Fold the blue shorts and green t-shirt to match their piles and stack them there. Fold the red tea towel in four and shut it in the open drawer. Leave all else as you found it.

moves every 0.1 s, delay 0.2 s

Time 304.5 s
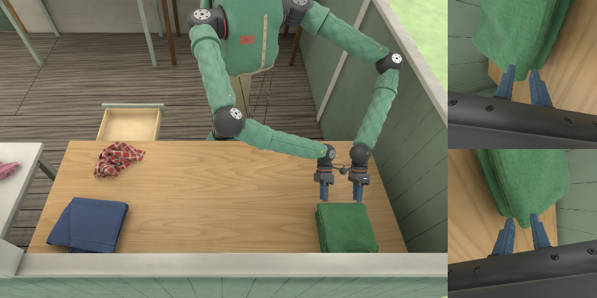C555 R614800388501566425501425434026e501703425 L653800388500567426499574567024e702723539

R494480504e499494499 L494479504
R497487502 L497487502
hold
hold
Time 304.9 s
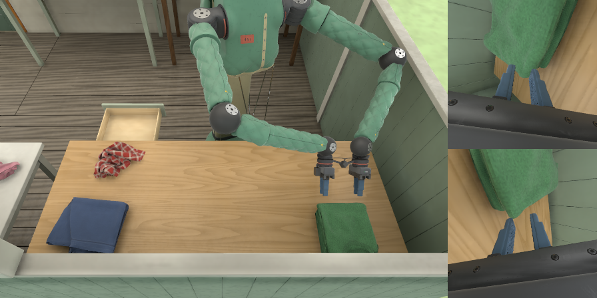C555 R612790389501566425501425434026e498698424 L651791389500567425499575567024e704720541

hold
hold
hold
R497498501 L497497501
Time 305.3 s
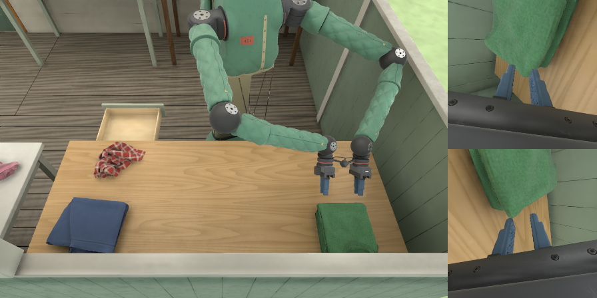C555 R612790389500567425501425433026e498697424 L651791389500567426499574567024e704720541

L497497501
R498498500
hold
hold
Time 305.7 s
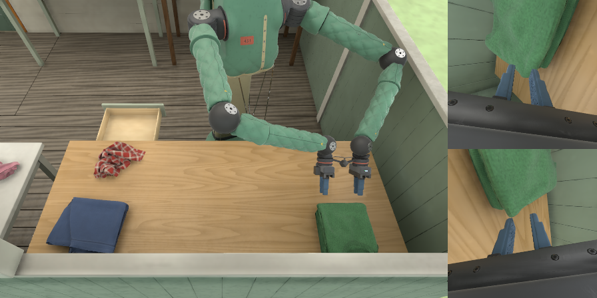C555 R612790390500566425501425434026e497697424 L651790389500567426499574567024e704720540

hold
B500498497
B498492484
B496484467
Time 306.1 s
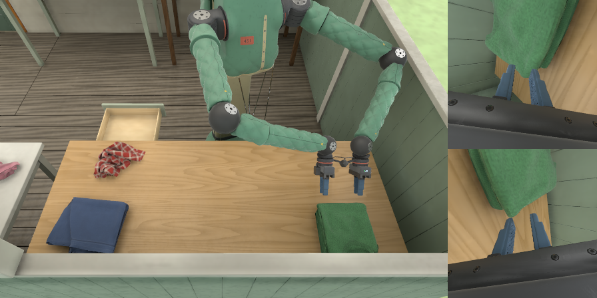C555 R611790389500566425501425434026e497697424 L650790389500567426499574567024e704720540

B495477453
B494471441
B493468436
B492466432
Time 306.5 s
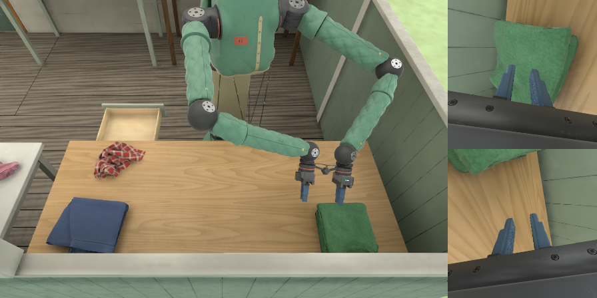C555 R575791378491567426492425434026e464697428 L613790373490567426508574566024e686720515

R503498503500500500500 B493469437
B494474447
B496481461
B498490479
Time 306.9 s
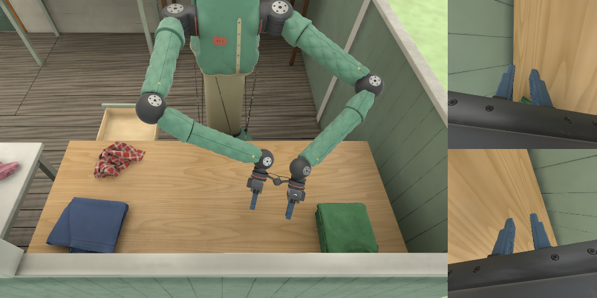C555 R521790371478567429480426436026e424697440 L557790359478567429520574564024e656720487

hold
hold
hold
hold
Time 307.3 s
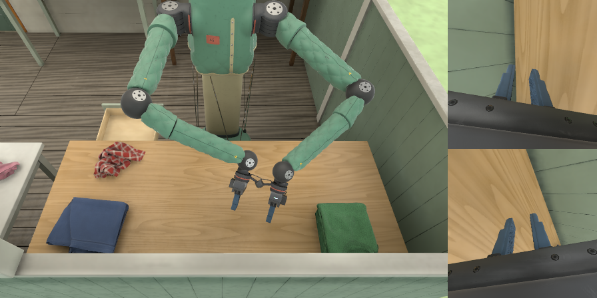C555 R511790371475567430478425437026e416697443 L548790358475567430522574563024e650720482

hold
hold
hold
hold
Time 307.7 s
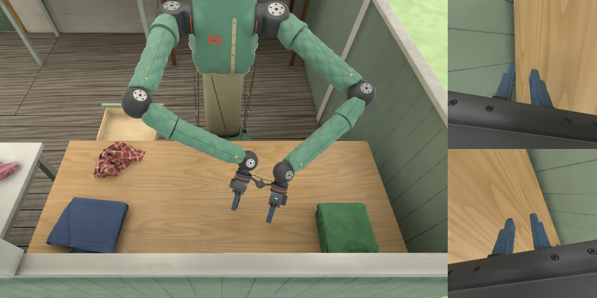C555 R510790371475567430478425437026e415697443 L547790358475567430522574563024e649720481

hold
hold
R488497506501501499500e493502502
R476496512502501497503e480499504
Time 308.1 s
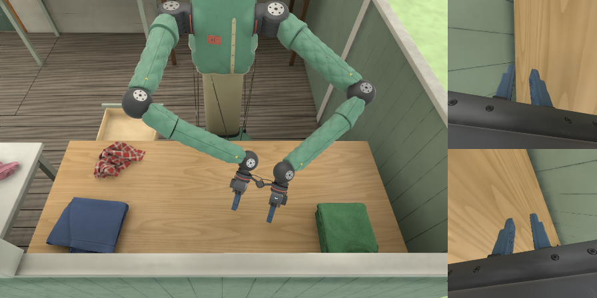C555 R511790371475567430478425437026e416697443 L548790358475567430522574563024e650720482

R462496518504502495500e464499508
R455498524506502494500e456500511
R451496526506503494500e452498514 L499497501
R453497527506503494500e451499517
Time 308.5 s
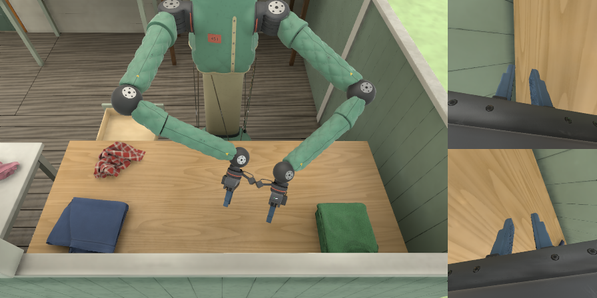C555 R497789378477572434472431434029e399695447 L547790358475567430522574563024e649719481

R454497527506503494500e453502519
R453497528506503494503e451499522
R455499529506503494500
R454498530506503494505
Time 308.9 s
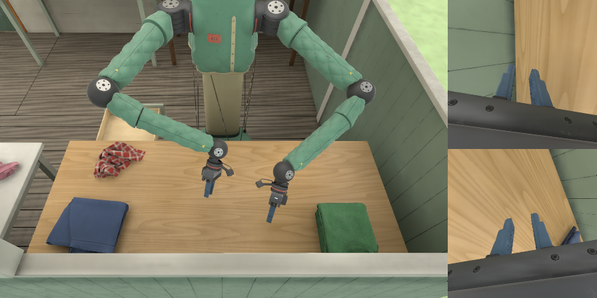C555 R478789389482579442463439429029e377693455 L548790358475567430522574563024e649719482

R455499530506503494500
R456499530506503494500e458499529
R457500531507503494500e459498531
R459499531506502494500e461500533
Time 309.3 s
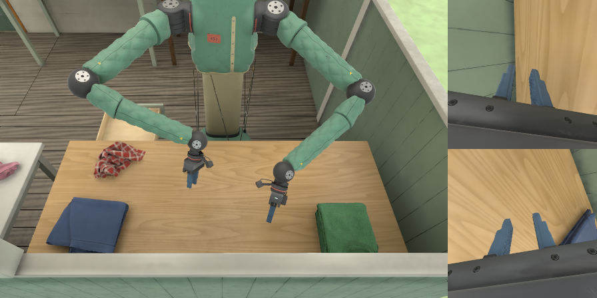C555 R458789401487585450455449426034e356692468 L547790358475567430522574563024e649719482

R458499532506503494500e461501536
R460500532506503495503e465500535
R460500533507503495500e466499537
R460500533507504495500e469501538
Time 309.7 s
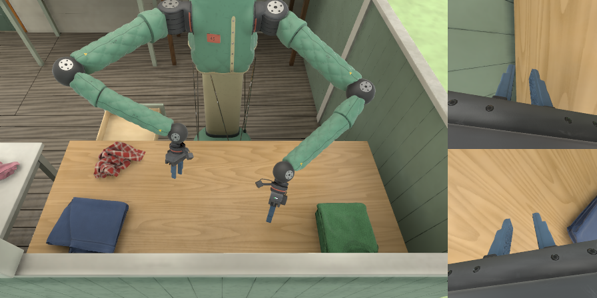C555 R441789414492590458448460424034e337691484 L547790358475567430522574563024e649719481

R461501534507508495500e472501537
R462505536508511496500
R462508536508511497500
R463509536508511498500
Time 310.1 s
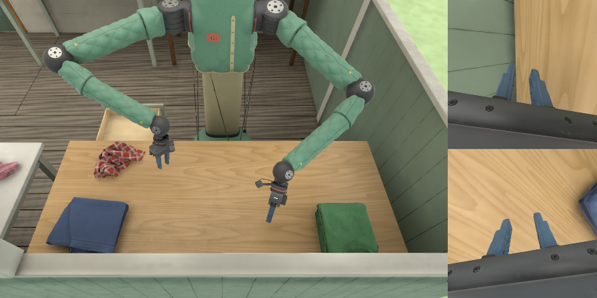C555 R424790429495595468438472427037e323691503 L547790358475567430522574563024e649719481

R463512538509512498500
R465514540509512497500e485504532
R465516540508512497500e486504533
R466517540508512498500e486503533
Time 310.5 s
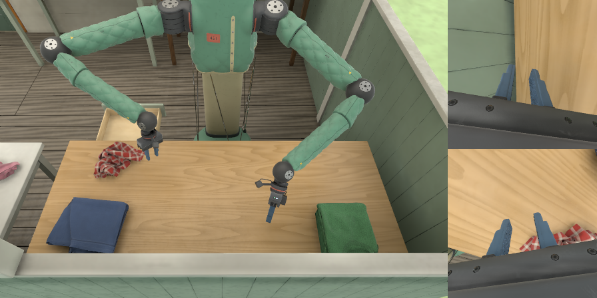C555 R408796444495598481425484436037e314693520 L547790358475567430522574563024e649719481

R467519541509512498500
R469518540508511497500
R476514533506509498500
R483510524505507499500
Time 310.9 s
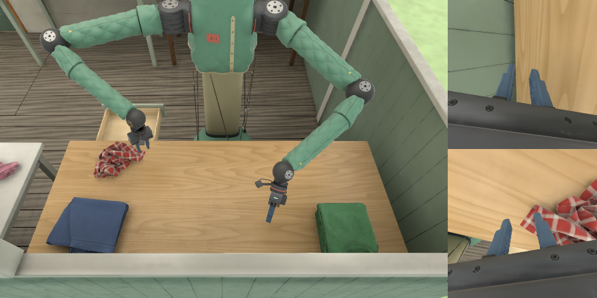C555 R393804461497600494415494448037e307695538 L547790358475567430522574563024e649719481

R492505512
R498501504501501500500
hold
hold
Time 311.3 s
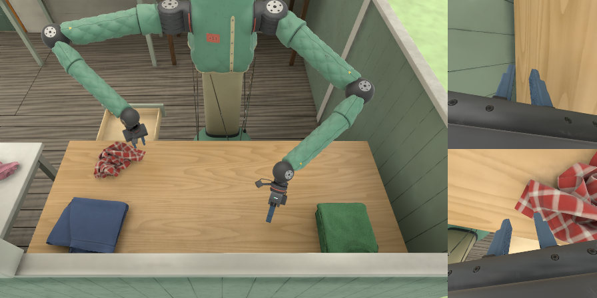C555 R388807467498600498411497454037e305695544 L547790358475567430522574563024e649719481

hold
hold
R501504502
R502512502
R502519503500499500500
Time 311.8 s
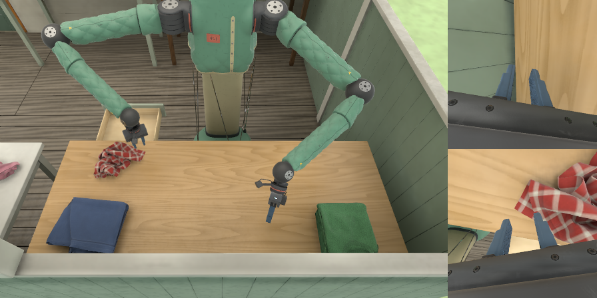C555 R388807467498600498411497454037e305696544 L547790358475567430522574563024e649719481

R502523503500499500497
R502522503e506504480
R502519502500499500497e506503480
R502515502e505506485
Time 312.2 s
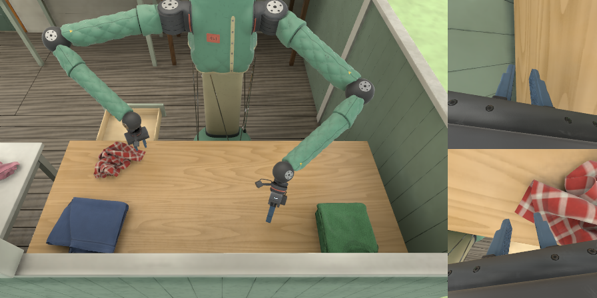C555 R389817468498600499412497453034e307698539 L547790358475567430522574563024e649719481

R501513503e504506488
R501510502
R501508501
R501505501
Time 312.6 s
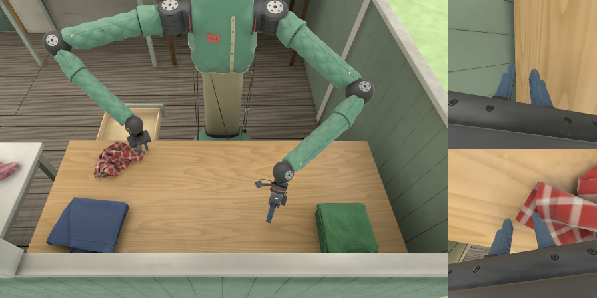C555 R389823468498600499412497452033e308699536 L547790358475567430522574563024e649719481

hold
R500502501
hold
hold
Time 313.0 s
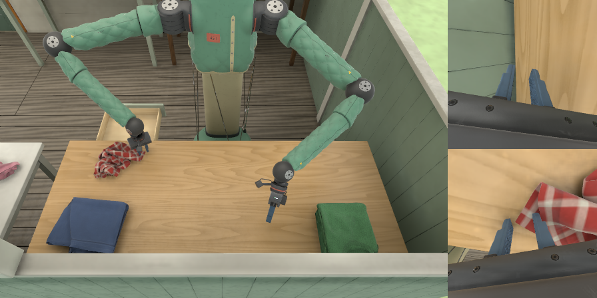C555 R389825468497600498412497452033e308700535 L547790358475567430522574563024e649719481

R500502500500500500496
R499502500500500500491
R498502500
R498502500499500501495
R497502500
R498502500500500501495
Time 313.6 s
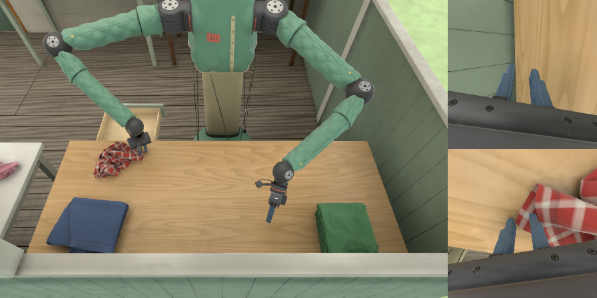C555 R388825468497600498412496452019e308700535 L547790358475567430522574563024e649719481

R497502500500500501500
R498502500499500501497
R498502500499500501500
R498502500499500502497
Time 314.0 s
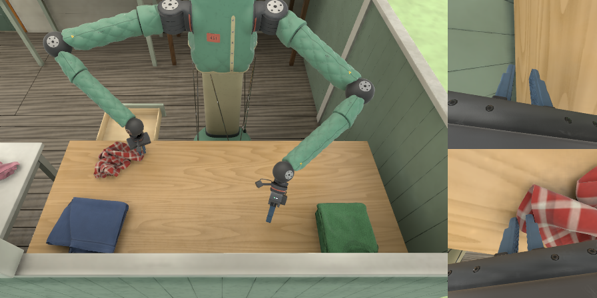C555 R387825467495600497412494452010e308700535 L547790358475567430522574563024e649719481

R497502500499500502500
R498502501499500502500
R499502501499500502495
hold
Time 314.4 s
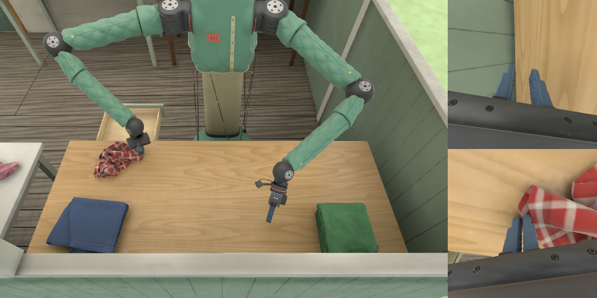C555 R386825467493600495412492452005e308700535 L547790358475567430522574563024e649719481

hold
hold
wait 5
R500497501 L501498503501500501503
R501492501500499499500 L501497506502500502500
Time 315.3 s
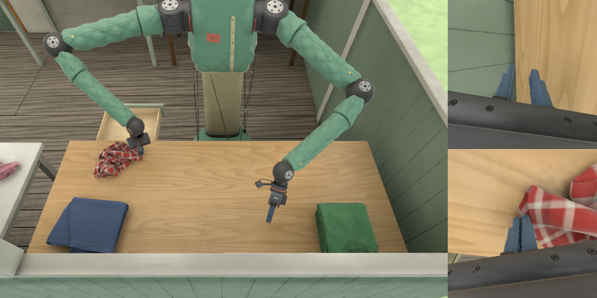C555 R386825466491599495413490452002e308700535 L547790358475567430522574563024e649719481

R503483499 L501495510503500503500
R505475498500498499500 L501493513504500504500
R507471497 L500493513504500505500
R507470496500499499500 L500494513505500505500
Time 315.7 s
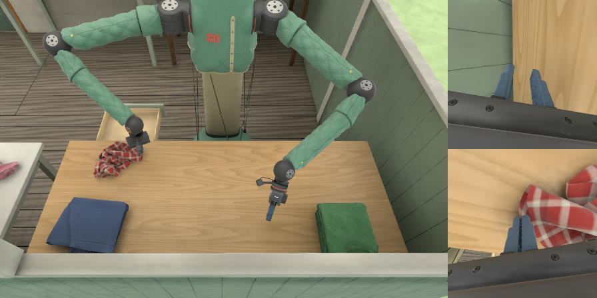C555 R387819466493600495413491451002e307698538 L547789361472569433519572566027e651717483

R508469495500499498500e500491498 L501495513505500504500
R509467494500498498500 L500494513505500504504
R510466493500495497500 L500494513505500505500
R512465492500493496500 L500494513505500506500
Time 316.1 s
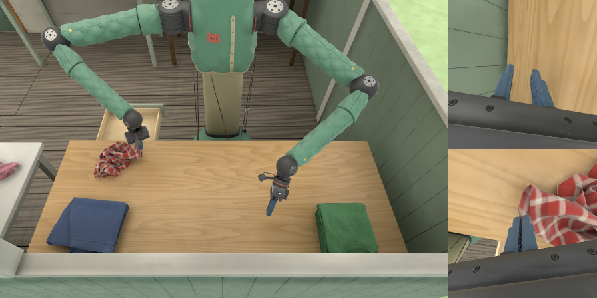C555 R390806463495600494414493449002e306695540 L547787366468571438515569571027e654715485

R514461491499492495500 L501493513505500507500
R516459489499492494500 L501493514506500507500
R518458487500492494500 L501493513506500506500
R519456486500492495500e503490486 L501493513506501506500
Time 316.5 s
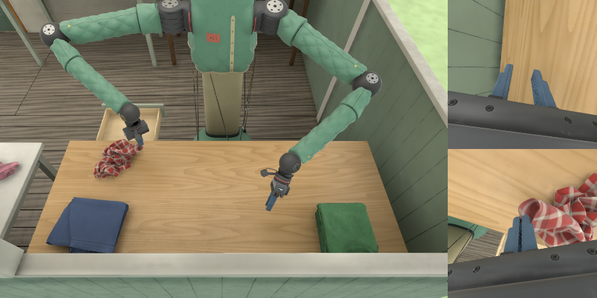C555 R395791459503600494420499440002e306692543 L547784371461573443508564576031e657713488

R520456486499492495500e504488484 L501494513506501507503e499498498
R520456486499491494500 L501494513506500507500e503497502
R520457486500491494500 L501494514505500506500
R520457486500492495500 L501491515505500506500
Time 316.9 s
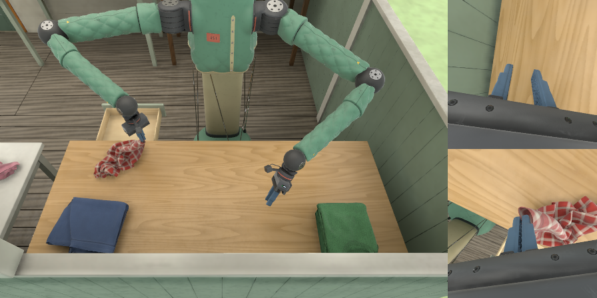C555 R404772453512599494428504430002e306688540 L547782376454573450503557582035e660711490

R521458487499492494500 L501492515506501506500
R520459487498492493500 L501493515506501506500
R520458486498492493500 L500493515506501506500
R521460486498492493500e508487479 L499493515506501506503
